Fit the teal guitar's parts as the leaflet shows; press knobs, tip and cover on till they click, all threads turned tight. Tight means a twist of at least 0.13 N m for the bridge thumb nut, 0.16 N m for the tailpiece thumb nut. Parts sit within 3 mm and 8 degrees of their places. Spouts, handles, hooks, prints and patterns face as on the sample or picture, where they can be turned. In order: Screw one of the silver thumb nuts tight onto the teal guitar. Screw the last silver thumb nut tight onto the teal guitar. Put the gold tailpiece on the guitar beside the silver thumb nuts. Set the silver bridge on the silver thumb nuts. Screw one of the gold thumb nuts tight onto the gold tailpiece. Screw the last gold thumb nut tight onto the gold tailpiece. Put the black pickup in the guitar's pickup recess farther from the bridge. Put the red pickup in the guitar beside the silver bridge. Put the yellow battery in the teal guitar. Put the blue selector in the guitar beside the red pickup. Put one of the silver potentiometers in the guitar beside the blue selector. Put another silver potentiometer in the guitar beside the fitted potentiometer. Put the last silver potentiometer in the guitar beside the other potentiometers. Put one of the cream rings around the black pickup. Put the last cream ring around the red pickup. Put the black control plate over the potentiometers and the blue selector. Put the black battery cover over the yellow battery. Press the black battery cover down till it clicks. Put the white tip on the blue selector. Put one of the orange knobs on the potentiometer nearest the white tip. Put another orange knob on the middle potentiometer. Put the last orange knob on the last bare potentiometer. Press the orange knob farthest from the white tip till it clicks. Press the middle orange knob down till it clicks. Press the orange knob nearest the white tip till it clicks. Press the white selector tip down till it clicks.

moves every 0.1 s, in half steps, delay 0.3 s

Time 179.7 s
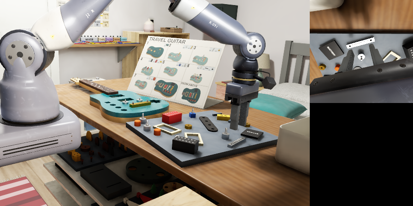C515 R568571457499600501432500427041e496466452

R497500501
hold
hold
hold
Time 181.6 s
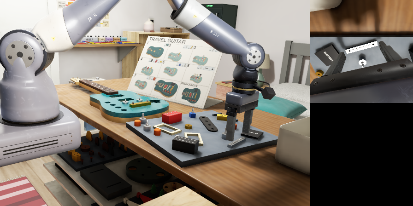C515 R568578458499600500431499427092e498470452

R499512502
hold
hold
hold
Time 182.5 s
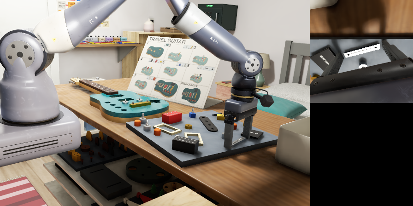C515 R568582458500600500431500427097e500472452

hold
R496494500500500500492
R496484500
R493464505
R484442514
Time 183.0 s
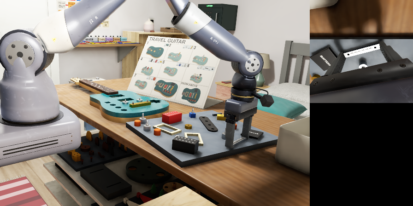C515 R569582458500600500431500427088e500472452

R466436532500502500500
R446448553500504500500
R434468567500504500500
R426484574500504500500
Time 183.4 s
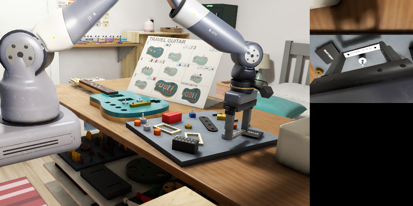C515 R567574459500600500431500427088e497467453

R423496575500504500500
R426500574500504500500
R426500574502504501500
R425500576502504501500
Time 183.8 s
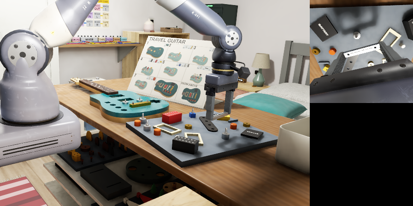C515 R554566472500600500429500429088e486457459

R423502575499504502500
R423502575500504500500
R424502574500504500500
R423500575500504500500
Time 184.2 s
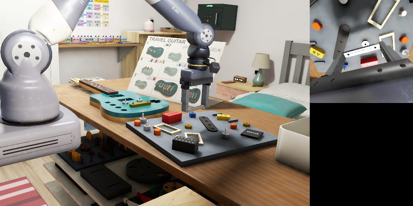C515 R537566489500600500427500432088e478451467

R426502574502504501500
R425502576502504501500
R425500576500504500500
R424500574500504500500
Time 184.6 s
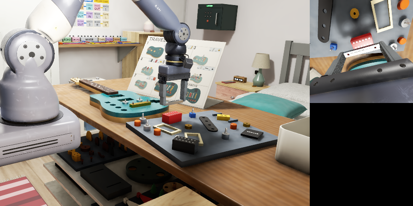C515 R521566505500600499425500434088e469448475

R423502575502504501500
R423504575502504501500
R428508571499504502500
R436514564499504502500
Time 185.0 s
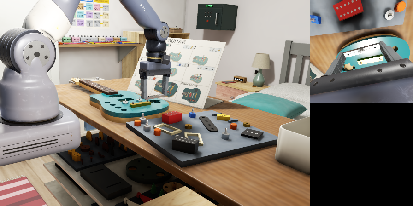C515 R504566521500600499423500436088e461447482

R452520550
R472522528
R487518512
hold
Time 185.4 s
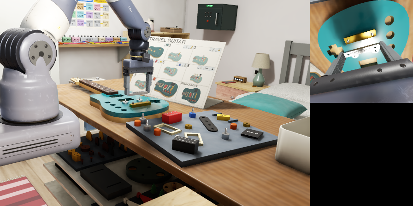C515 R489568536500600499421499439088e455449491

R497504501
hold
hold
hold
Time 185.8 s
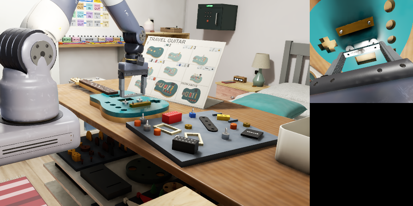C515 R485571540499600499421499439088e454451494

hold
R501502498
hold
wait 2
R497504501
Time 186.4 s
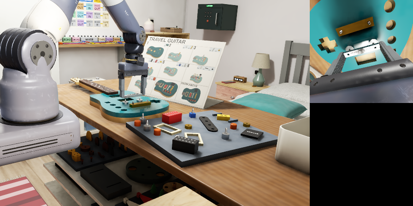C515 R485571540499600499421499439088e455451494

R497508501501502498500
R497510501
R497508501500500500500
R497510501
R499512502
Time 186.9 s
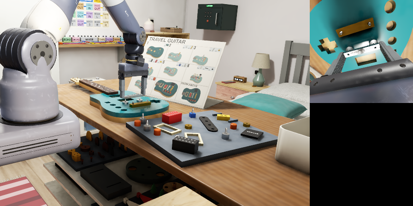C515 R485572540500600500420499440088e455451494

R499512502
R497512501
hold
R497504501
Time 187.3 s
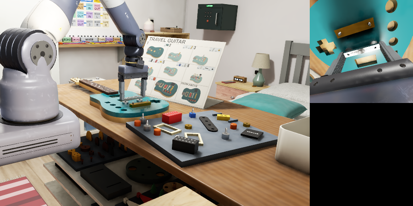C515 R485574540499600500420499440088e455452495

hold
hold
R499504502500500500510
R499504502500500500505
hold
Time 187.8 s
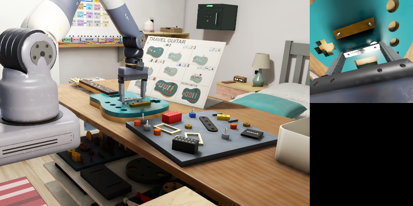C515 R485575540500600500420500440088e456453496

hold
R497494501
R497480501
R512468495500488500500
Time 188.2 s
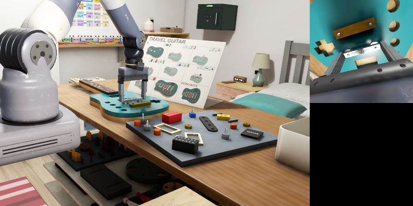C515 R485575540500600500420499440093e456453496

R539460482500468500500
R566466471500448500500
R585480465498434499500
R594492461498424499500
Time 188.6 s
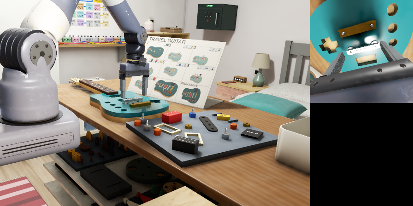C515 R488570539499600500425500434093e455451494

R598498458501422498500
R597500460501422498500
R595502459498422499500
R595502459498422499500
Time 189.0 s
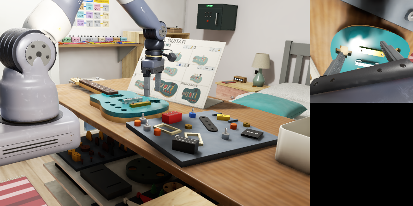C515 R507566531500600500467500405093e462451488

R594502461500422500500
R597502460500422500500
R598500458499422497500
R596500457499422497500
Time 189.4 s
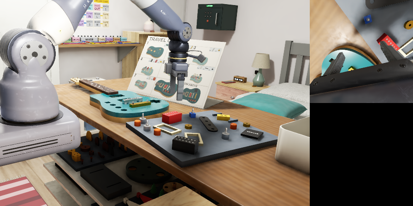C515 R529566522499600500525501403093e473455484

R593502460498422499500
R595502459500422500500
R595500459501422498500
R595504459499422497500
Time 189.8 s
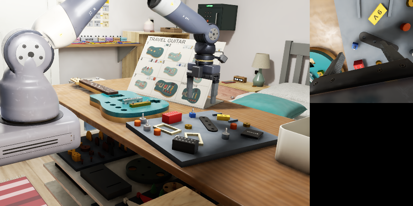C515 R551566513499600500575501434093e485463480

R593510460498424499500
R587524461500430500500
R574540466501438498500
R547544479499458497500
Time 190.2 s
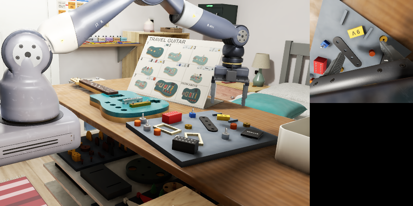C515 R573566504499600500599501487093e497477476

R520538492499480497500
R503524499
R496510498
hold
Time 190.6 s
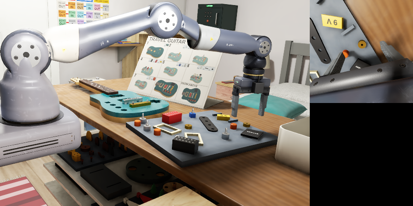C515 R588574498499600500596501526093e507498473

R496500500500500500500
hold
hold
hold
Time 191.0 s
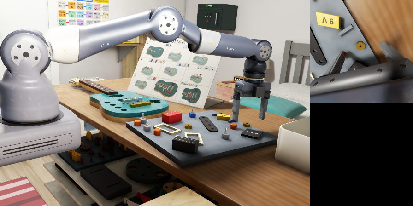C515 R588577497500600500596500527093e508501473

R494502499500502500460
R494502499500504500460
R494502499500504500460
R495502502500504500460
R495502502500506500463
